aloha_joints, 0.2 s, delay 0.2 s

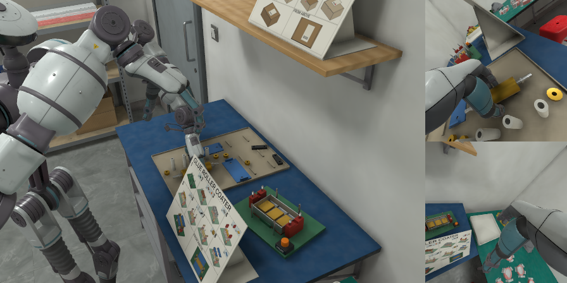R joints 105 38 -60 109 70 -106 61, 636 -106 646, 0 0 -100, 100 0 0, 119, tips 21 -14 152, 30 130 154, 6 130 155. L joints 61 89 -98 116 88 -15 -28, 399 431 32, 0 0 -100, -72 69 -1, 58, tips 21 -19 153, 29 -97 155, 6 -97 155. Torso joints 561. Base. Camera 1058 -808 1118, -34 76 -56, 92 38 -6
[1.069, 1.562, -1.706, 2.018, 1.538, -0.254, -0.494, 0.48, 0.021, -0.019, 0.153, 0.029, -0.097, 0.155, 0.006, -0.097, 0.155, 1.833, 0.671, -1.040, 1.895, 1.228, -1.854, 1.067, 1.00, 0.021, -0.014, 0.152, 0.030, 0.130, 0.154, 0.006, 0.130, 0.155, 0.561, 0.000, 0.000, 0.000]

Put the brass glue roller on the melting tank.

[1.069, 1.563, -1.706, 2.019, 1.534, -0.253, -0.491, 0.32, 0.021, -0.030, 0.153, 0.029, -0.086, 0.155, 0.006, -0.086, 0.155, 1.833, 0.671, -1.040, 1.896, 1.228, -1.854, 1.068, 1.00, 0.021, -0.014, 0.152, 0.030, 0.130, 0.154, 0.006, 0.130, 0.155, 0.561, 0.000, 0.000, 0.000]
